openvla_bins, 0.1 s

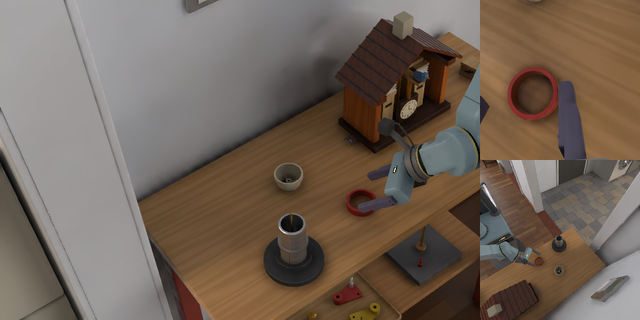R 260 34 1362, -69 28 67, 33 -71 63, 72. Camera 1080, -9 -68 -72

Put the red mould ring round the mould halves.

126 134 133 128 128 128 255
